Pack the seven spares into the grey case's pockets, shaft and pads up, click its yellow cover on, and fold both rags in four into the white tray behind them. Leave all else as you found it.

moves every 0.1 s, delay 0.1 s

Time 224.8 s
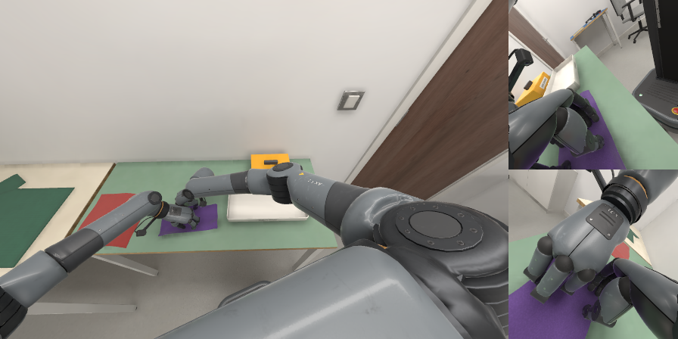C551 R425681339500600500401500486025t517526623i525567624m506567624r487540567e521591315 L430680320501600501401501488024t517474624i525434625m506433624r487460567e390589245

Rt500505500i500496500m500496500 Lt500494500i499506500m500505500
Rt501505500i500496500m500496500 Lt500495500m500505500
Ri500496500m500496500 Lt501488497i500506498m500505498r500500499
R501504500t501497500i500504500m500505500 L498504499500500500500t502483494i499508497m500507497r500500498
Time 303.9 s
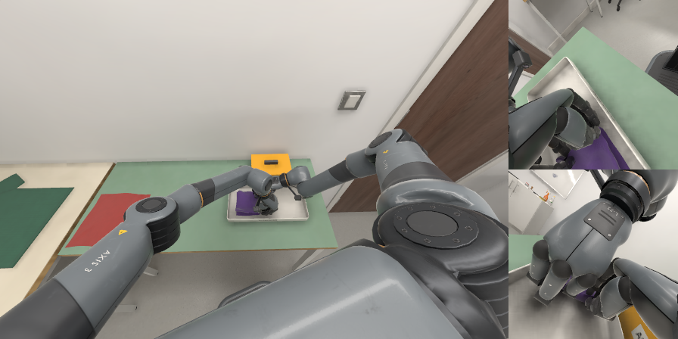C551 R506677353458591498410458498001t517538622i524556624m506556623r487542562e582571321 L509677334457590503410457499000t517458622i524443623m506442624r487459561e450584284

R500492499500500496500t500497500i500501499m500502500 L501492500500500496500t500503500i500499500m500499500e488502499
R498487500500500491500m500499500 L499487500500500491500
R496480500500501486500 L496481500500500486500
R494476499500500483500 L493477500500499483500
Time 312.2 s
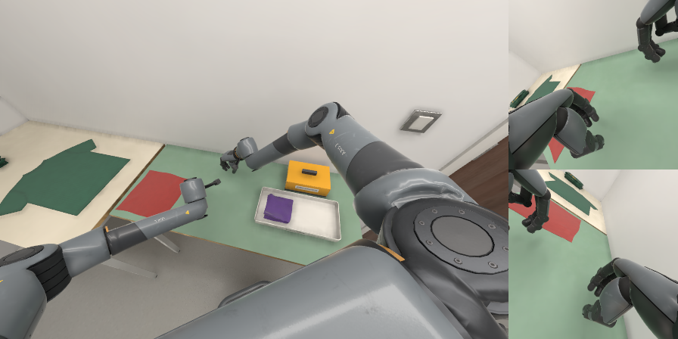C551 R469668385500600500415500553025t517526623i525568624m506567625r487540567e547562330 L437667349500600500565500424025t517474623i525433624m506433624r487460567e401589262

B542503569
L500499499 B543503572
B543503571
B541503567
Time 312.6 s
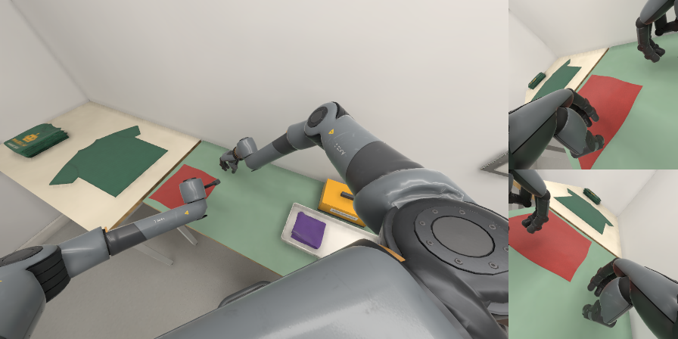C551 R469668385501600499415501553025t517526623i525568624m506567625r487540567e548562329 L437667348501600500564499424025t517474623i525433624m506433624r487460567e402589261

L499500500 B536502560
B531502551
B524501538
L503498498 B516501525
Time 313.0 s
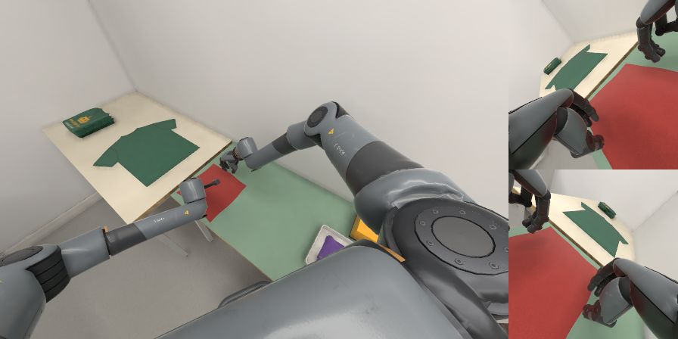C551 R470668385501600499415501553025t517526623i525568624m506567625r487540567e545562332 L437667348501600499564499424025t517474623i525433624m506433624r487460567e401589259

R503499499 L503498499e500497503 B507501510
R504499499 L503498499
L502498499
hold
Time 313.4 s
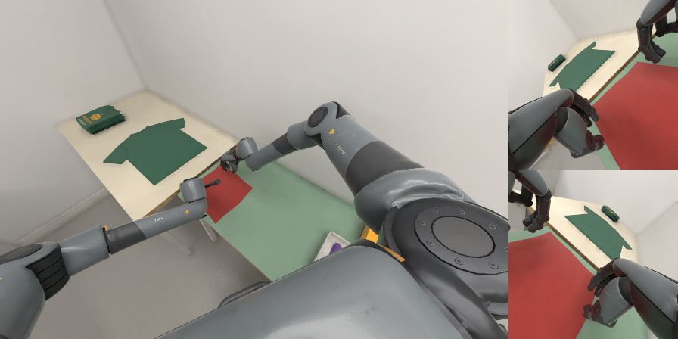C551 R470668385501600499415501553025t517526623i525568624m506567625r487540567e545562332 L438667348501600500564499423025t517474623i525433624m506433624r487460567e400588261

hold
hold
hold
hold
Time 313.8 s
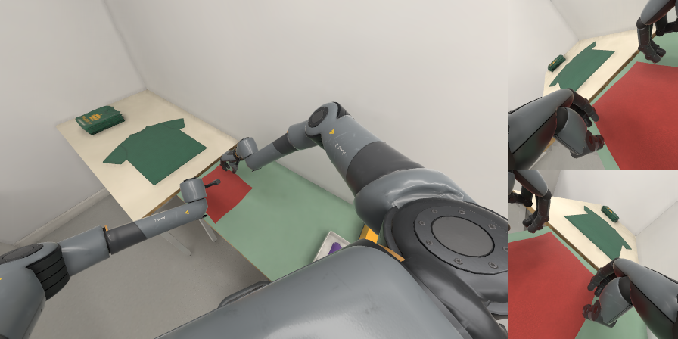C551 R470668385501600499415501553025t517526623i525568624m506567625r487540567e545562332 L438667348501600500564499424025t517474623i525433624m506433624r487460567e401588261

hold
R502507499 L504505500 B500500500
R503514499 L506511501501501499500
R503516499499500500500 L505514501
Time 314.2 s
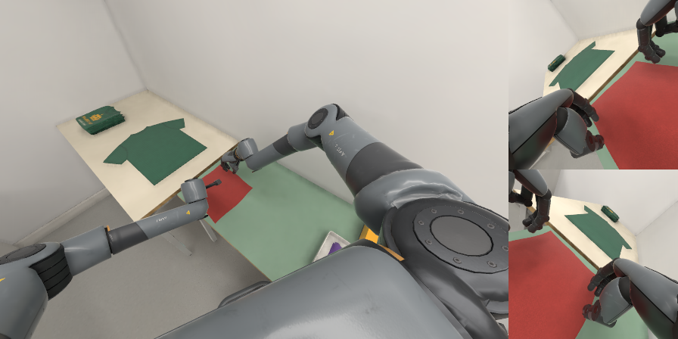C551 R470669385501600500415501553025t517526623i525568624m506567625r487540567e545563332 L438668349501600500564499424025t517474623i525433624m506433624r487460567e401589261

R501513500 L502513501
R500508499 L501508500
hold
hold
